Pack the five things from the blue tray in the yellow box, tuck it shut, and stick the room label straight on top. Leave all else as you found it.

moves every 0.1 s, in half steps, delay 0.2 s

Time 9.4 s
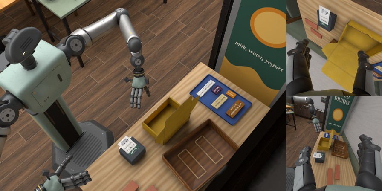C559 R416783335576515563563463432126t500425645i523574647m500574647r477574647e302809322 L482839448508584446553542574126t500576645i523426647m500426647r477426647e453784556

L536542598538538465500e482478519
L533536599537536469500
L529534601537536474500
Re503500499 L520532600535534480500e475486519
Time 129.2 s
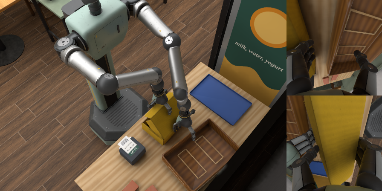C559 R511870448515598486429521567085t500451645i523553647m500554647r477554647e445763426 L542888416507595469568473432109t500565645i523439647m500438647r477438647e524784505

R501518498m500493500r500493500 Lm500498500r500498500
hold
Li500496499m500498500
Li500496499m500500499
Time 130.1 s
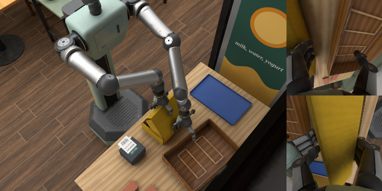C559 R513871446517597484429523566078t500453644i523549647m500549647r477549647e445764426 L542888416507595469568473432109t500565645i523437647m500437646r477437647e523785505

R503500499494500494500t500496500i500498499m500498499r500498499
R503502499494502494500t500501501i500499500m500499500r500499500
R503504499496502495500t500508500i500496500m500496500r500496500 Lr500500501
R501506498496500495500t500517499i500492500m500492500r500493500 Li500497499
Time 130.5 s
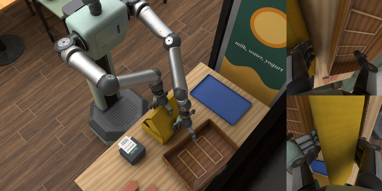C559 R514871446522595480430530565080t500453644i523550647m500551647r477551647e445764426 L542888415506595469568473432110t500565645i523437647m500437646r477437646e523784505

R502506497495500497500t500517498i500491500m500491500r500491500
R502506497495500497500t500517498i500491500m500491500r500491500 Li500497498
R502508497497500498500t500516498i500493500m500493500r500492500
R502508497497500498500t500519497i500487499m500487499r500487499
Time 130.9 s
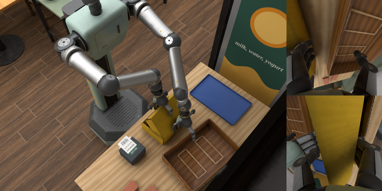C559 R515872445525594476432535564068t500460644i523546646m500546647r477546647e446765426 L542888415507595469568473432110t500565645i523437647m500437646r477437647e524784505

R502508497498500499500t500515498i500489499m500489499r500489499 Lm500500501
R505510496500500500500t500509500i500493500m500493500r500493500 Li500495499
R505512496500500500500t500505500i500499500m500499500r500499500
R502510497t500501500i500502500m500502500r500502500
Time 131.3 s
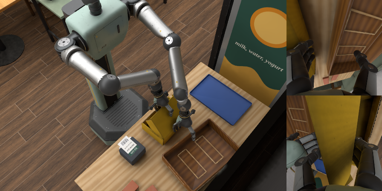C559 R516873444529592472433540563055t500466643i523538646m500539646r477539646e446766427 L542888416507595469568473432110t500565645i523438646m500437646r477437647e524784505

R501506498502500501500t500499500m500503500r500503500 Li500495499
R500502500t500497501i500502500
Rt500501501i500497500m500497500r500497500
Rt500501501
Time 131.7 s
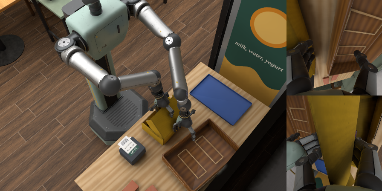C559 R517874443530591472434541563055t500467644i523539646m500539646r477539646e446767427 L542888415506595469568473432110t500565645i523437646m500437647r477437647e524784505

Rr500497500
Rt500501500i500498500m500498500
Rm500499500r500499500
Rt500501500i500499500 Li500496500
R499500502498500499500
R500500500497500498500t500507499i500497500m500496500r500496500
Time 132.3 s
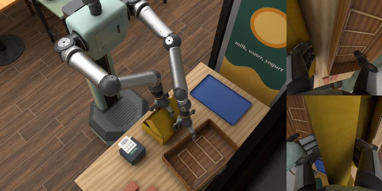C559 R517875443530591472434541563055t500465645i523538646m500538646r477538646e446767427 L542888415507595469568473432110t500565645i523437646m500437647r477437647e524784505

R500502500498500496500t500513498i500493500m500493500r500493500 Li500497499
R501502498496500495500t500515496i500491499m500492499r500492499
R502500497495500497500t500512497i500494499m500494499r500494499
R504500498497500498500t500509499i500495500m500495500r500495500
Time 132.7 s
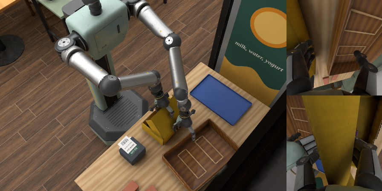C559 R518875442532590470435544562049t500469644i523535646m500535646r477536646e446767427 L542888416506595469568473432110t500565645i523436647m500437647r477437647e524784505

R503500499498500496500t500504500i500498500m500498500r500498500 Li500499499
R500500500t500500501i500499500m500499500r500499500
R499498502500500500500t500499500 Li500499499
R498496503t500499500m500501500r500501500
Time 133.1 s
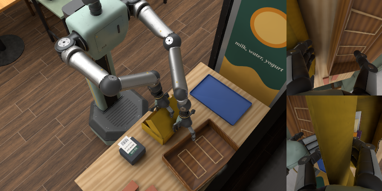C559 R519875441534588468436547561040t500474643i523532646m500532646r477532646e447768427 L542888416507595469568473432110t500565645i523436647m500437647r477437647e524784505

R494494506498500499500m500499500r500499500 Li500499500
R493492507i500500499m500501500r500501500
R492492509497500498500t500500499i500501500
R491490511t500497499i500504500m500504500r500504500 Li500501500
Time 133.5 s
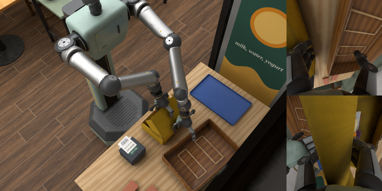C559 R518874442535588467436548560043t500471644i523532646m500533646r477533646e447767427 L542888416507595469568473432110t500565645i523436646m500437647r477437647e524784505

R488490511t500499499i500502500m500502500r500502500
R489490509499500497500t500497499i500505500m500505500r500505500
R489492509t500497500i500503501
R489492509t500493500i500507501m500506500r500506500
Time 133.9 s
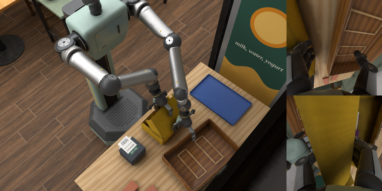C559 R516873444536587466437550560051t500467644i523536646m500536646r477536646e447766427 L542888416507595469568473432110t500565645i523436646m500437647r477437647e524784505

R489490509i500505501
R491490511t500491500i500507500m500507500r500507500
R491488511t500493501i500505500m500506501
R491488511501500503500t500494501i500508500m500507501r500508501e501490503
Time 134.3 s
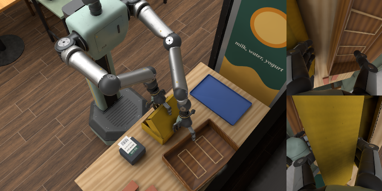C559 R514871445537587466437550560064t500461644i523543647m500542646r477542646e446765427 L542888416507595469568473432110t500565645i523437646m500437647r477437647e524784505

R489488509t500498501m500501501r500502501e501488503
R487488513t500496501i500507500m500503500r500503501e499488502
R486486514502500501500t500493500m500505500r500504500
R484484516t500490500i500505500m500508500r500507500
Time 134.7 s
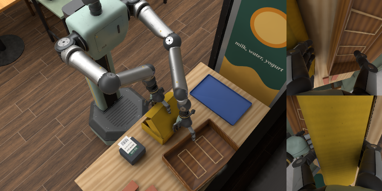C559 R512869447536587466437549560076t500455645i523550647m500548647r477549647e446763427 L542888416507595469568473432110t500565645i523437646m500437647r477437647e524784505

R481482518t500494500i500499500m500502500r500502500
R477480521t500496500i500502500m500503500r500503500
R476476522502500501500i500501500
R477474523i500501500m500501500
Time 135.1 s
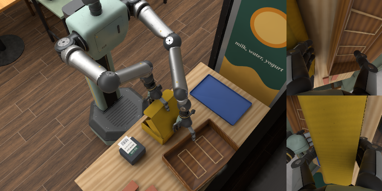C559 R508865451535588467436548560089t500447645i523554647m500554647r477553647e446761427 L542888416507595469568473432110t500565645i523437646m500437647r477437647e524784505

R478474522502500504500t500501500
R482474517504500505500t500501500i500496500m500497500r500497500
R487474513504500505500t500500499i500495500m500496500r500496500
R488476511506500506500t500499500
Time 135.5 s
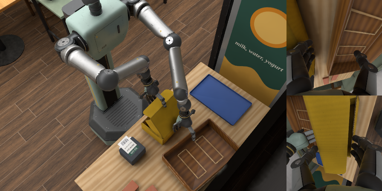C559 R504860455534589469435546561091t500446645i523555647m500554647r477555647e445757428 L542888416507595469568473432110t500565645i523437646m500437647r477437647e524785505

R489474509506500506500i500495500m500496500r500496500
R492476509506500506500i500495500m500496500r500496500
R493480507506500506500i500495500m500496500r500496500
R497486505506502506500i500495500m500496500r500496500
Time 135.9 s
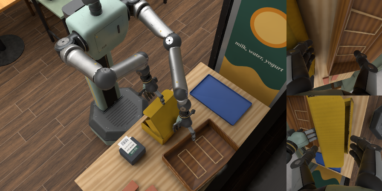C559 R501855457530591472433541562087t500445645i523549647m500550647r477550647e443753427 L542888416507595469568473432110t500565645i523437646m500437647r477437647e524785505

R498490503506502506500i500495500m500496500r500496500
R499492502504500505500i500495500m500496500r500496500
R497494501i500496500m500496500r500496500
R498496503502500501500m500495500r500495500
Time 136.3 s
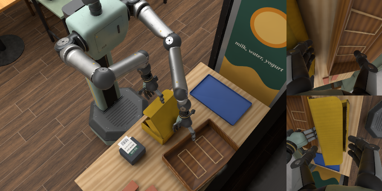C559 R501852458526594476432535564083t500445645i523543647m500546647r477546647e442752426 L542888416507595469568473432110t500565645i523437646m500437647r477437647e524785505

Rt500505500i500499500m500499500r500499500
Rt500513500i500496500m500497500r500497500
Rt500506500i500499500
Rt500506500
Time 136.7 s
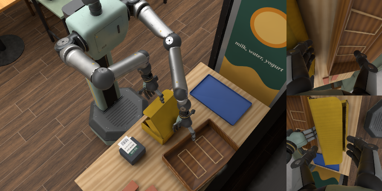C559 R501852458525594477432534565078t500446645i523541647m500542647r477542647e441751426 L542888416507595469568473432110t500565645i523437646m500437647r477437647e524785505

Rt500505500i500501500
hold
Rt500505500
R498498496t500507500i500497500m500496500r500496500
R498500489t500502500i500501500m500500499r500499500
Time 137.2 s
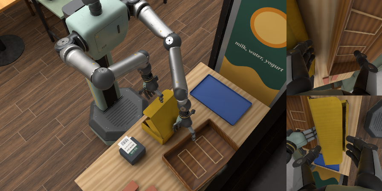C559 R501852458525594477432534565067t500455645i523539647m500540647r477540647e441751426 L542888416507595469568473432110t500565645i523437646m500437647r477437647e524785505

R500504478501498503500i500501500
R500506464502498504500m500502500
R501510455503498502500r500501500
R504514457505498503500
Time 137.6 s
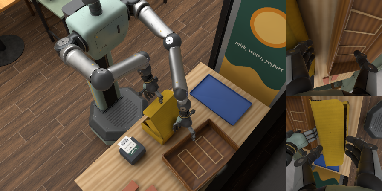C559 R501852456524594477431533564062t500459645i523539647m500539646r477539647e440752424 L542888416507595469568473432110t500565645i523437646m500437647r477437647e524785505

R506520466506500506500e491514489
R510528478506500506500e502518497
R514534486507500507500e508526498
R517534485509500511500
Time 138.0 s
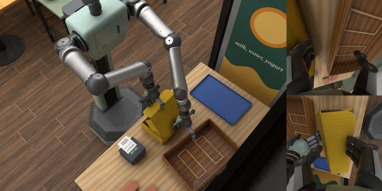C559 R502856446521596481429529565064t500459645i523540647m500541647r477540647e435754420 L542888415507595469568473432110t500565645i523437646m500437647r477437647e524785505

R518530483511500512500
R517524485515500517500
R515520488518500519500m500499500
R511518491520500521500i500499500r500499499
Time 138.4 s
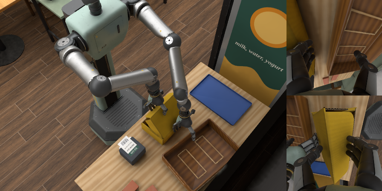C559 R505863443513598488427518566064t500459645i523541647m500541647r477540647e438759421 L542888416507595469568473432110t500565645i523437646m500437647r477437647e524784505

R505516496515500517500
R499518502508500510500
R493522507502500501500
R489522509494500494500i500498500m500498500
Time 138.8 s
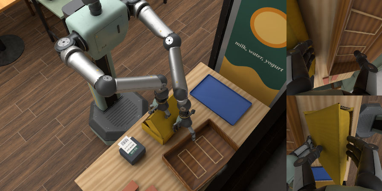C559 R507867441498600502426498567064t500459645i523541647m500541647r477541646e443764424 L542888415507595469568473432110t500565645i523437646m500437647r477437647e524784505

R487522513491500489500r500498500
R487524513489500488500
R487524513489500488500i500497500
R487524513487500487500m500497499
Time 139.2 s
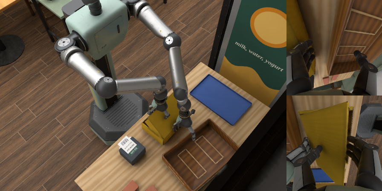C559 R506872442501600499426502567065t500458645i523541647m500541647r477541646e442766423 L542888416507595469568473432110t500565645i523437646m500437647r477437647e524784505

R487522513487500484500
R488524511487500484500
R489524509487500487500i500497500r500498501 Li500501501
R489524509491500489500
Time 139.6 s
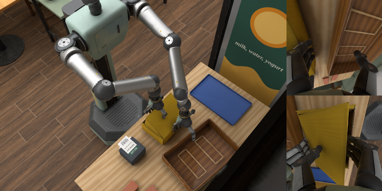C559 R504877444512599489427516566065t500457645i523541647m500540646r477540646e440769421 L542888416507595469568473432110t500565645i523437646m500437647r477437647e524785505

R489522509494500494500t500499500i500499500m500500501r500500501
R489516509502502504500r500501500e508510506
R489512509509500511500t500501500i500500499e507506504
R489510509514500514500m500500499e503506502
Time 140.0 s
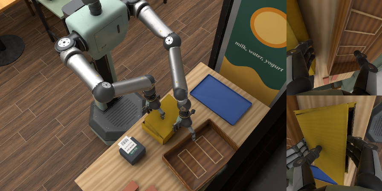C559 R502882446520596482429527565067t500456645i523540647m500540646r477540647e439772420 L542888416507595469568473432110t500565645i523437647m500437647r477437647e524785505

R488512511513500513500t500501500i500502499m500502499r500502499
R488516511509500508500
R492518509506500506500i500504501m500504501r500503500
R493518507m500503500
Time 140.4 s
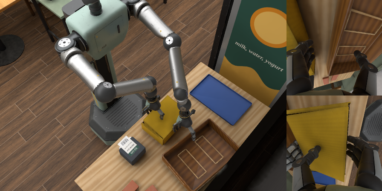C559 R500884448511599489427516566070t500453645i523541646m500541646r477542647e440772421 L542888416507595469568473432110t500565645i523438647m500437647r477437647e524784505

R494516508m500502500r500502500
R496514507500500500500t500503501
R497510505
Rt500504501
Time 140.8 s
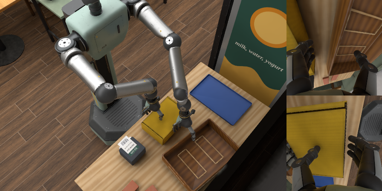C559 R498888449509599491427512567075t500452645i523545647m500545647r477544647e441775422 L542888416507595469568473432110t500565645i523438647m500437647r477437647e524784505

hold
hold
R497490501t500505500i500497500m500497500r500497500 L500488500t500497500i500501500m500502500r500502500
R492476497502500501500t500508500i500494500m500493500r500493500 L502474501t500494500i500505500m500505500r500505500
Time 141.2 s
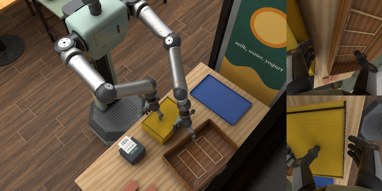C559 R498889449510599491427514567076t500451645i523545647m500545646r477545646e441776422 L542888416507595469568473432110t500565645i523438647m500437647r477437647e524785505

R469470482496500495500t500509500i500491500m500490500r500490500 L502454504t500490500i500508500m500509500r500509500
R441476466491500489500t500511500i500489500m500488500r500488500 L502444511t500490500i500510500m500511500r500511500
R423484453487500487500t500512500i500488500m500488500r500488500 L506448531499500497500t500500501i500499500m500499500r500499500
R413492450486502486500t500512500i500488500m500488500r500488500e421488457 L508460553t500493501i500502500m500502500r500502500
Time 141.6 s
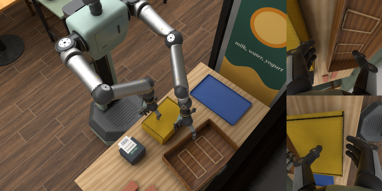C559 R494885446512599489427517566061t500459645i523539647m500538646r477538646e437773419 L543881415507595469568473432097t500558645i523443647m500443647r477443647e525781506

R412498449485502483500t500512500i500488500m500489500r500489500e406496457 L512474580499498497500t500504500m500501500r500501500
R412504451483500482500t500504499i500498499m500499500r500499500e385526457 L515484597t500499499i500503499
R411508453480500479500t500511497i500494498m500495499r500495499e365550461 L515488604499498497500t500498499i500503500m500504500r500504500
R412512458481500478500t500502500i500497500m500498500r500498500e342564474 L511490599498498496500i500499500m500499500r500499500
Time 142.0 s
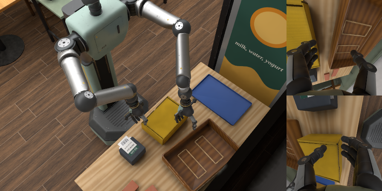C559 R475883434524595478431533564036t500471645i523525647m500525646r477525647e419770409 L545874429509594469568471433092t500556646i523446647m500446647r477446647e536771516

R425512465482500481500t500502500i500499500m500499500r500499500e347560487 L510490583t500491500i500503500m500504500r500504500
R438512473485500483500t500509498i500495499m500495499r500495499e362544505 L508492570499500497500t500501500i500501500m500500499r500501500
R449510478487500484500t500499500i500500501m500501500r500501500e369534516 L510492564t500501500i500499500m500499500r500499500
R459508482487498484500t500507498i500496499m500496499r500496499e382530525 L507496558501498498500t500493500i500504500m500504500r500504500
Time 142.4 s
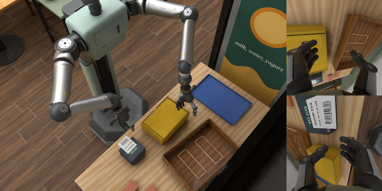C559 R459886425537586466437551559030t500475644i523523646m500523646r477523646e387782403 L547872448512594467568468434085t500552645i523448647m500448647r477448647e548766535

R466508487486498486500t500497502i500501501m500501501r500501501e409528526 L507496550t500499500i500502500m500501500r500501500
R472506488488500485500t500498501m500500501e434526523 L506494545t500494500i500503500m500504500r500503500
R473506487488500485500r500501501e455528521 L506496545498500499500t500503500i500500499m500499500r500499500
R476506489485500483500e475536517 L507498540
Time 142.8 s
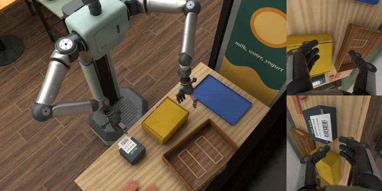C559 R449888421545579458442562553025t500479644i523521646m500521646r477521646e362789407 L549871460514594467568467434081t500550645i523450647m500450647r477450647e552764545

R478506493483500482500e493548514 L506496531i500499500e508506524
R480506494482500481500e502554516 L503496524501500498500e504514522
R482506495479498477500e505562518 L500498514e508514513
R485506497478498476500e505568525 L501498506
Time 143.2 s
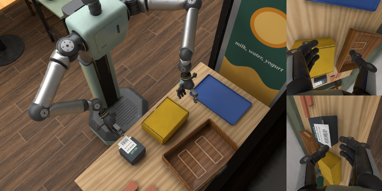C559 R443889418553569450450573547027t500477645i523522647m500522647r477522647e355796411 L550870467514593467568466435084t500552645i523450646m500450647r477450647e554763554

R488506499480500479500e504558522
R492504502487500484500e503540517 L499498502
hold
hold
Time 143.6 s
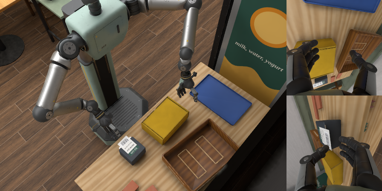C559 R440891416562553442461585536027t500477645i523522647m500522647r477522647e355808416 L551870468515593467568466435084t500552645i523449647m500450647r477450647e555765556

R503498502498500499500
R501498503
hold
hold
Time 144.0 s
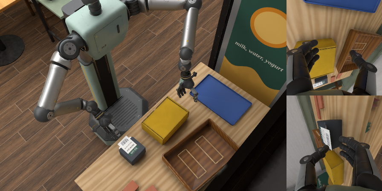C559 R440891416563550441463587534027t500477645i523522647m500522647r477522647e355810417 L551870468515593467568466434084t500552645i523449647m500450647r477450647e555765556

R504500498
R509502489e497498501
R516504479e493498503
R518506473e491496503
R521502476e492496502
